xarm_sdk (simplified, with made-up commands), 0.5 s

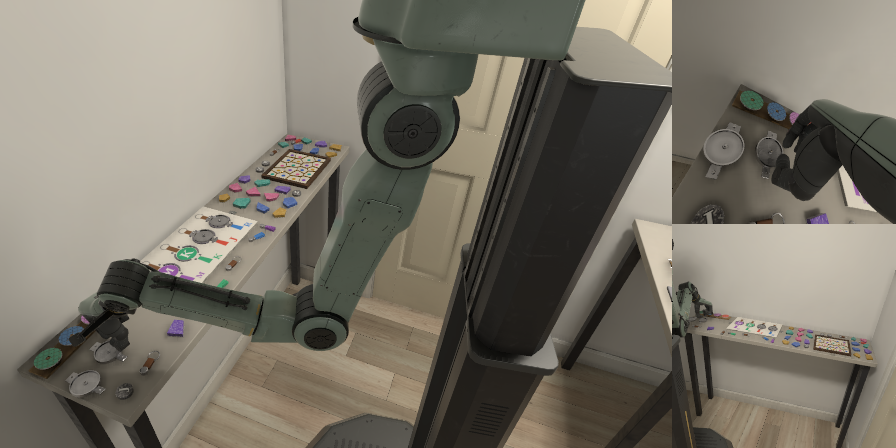R 628 50 33, 0 0 -100, 90 -44 0, 4, tips 22 39 129, 24 73 131, 8 52 89, -14 49 80. Base. Camera 79 523 787, 13 -79 -60, -98 -18 3
arm.set_servo_cartesian([627.8, 50.3, 32.9, 179.9, 0.1, 64.0])
arm.set_gripper_position(32)
arm.move_thumb(22.3, 39.3, 128.9)
arm.move_index(24.0, 73.1, 130.7)
arm.move_middle(8.2, 52.2, 89.3)
arm.move_ring(-13.7, 48.6, 79.6)
base.move(0.0, 0.0, 0.0)

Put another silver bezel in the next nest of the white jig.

arm.set_servo_cartesian([641.5, 58.6, 6.4, 180.0, 0.1, 64.5])
arm.move_thumb(22.4, 39.2, 128.8)
arm.move_index(23.9, 73.2, 130.7)
arm.move_middle(8.2, 52.2, 89.4)
arm.move_ring(-13.7, 48.7, 79.7)
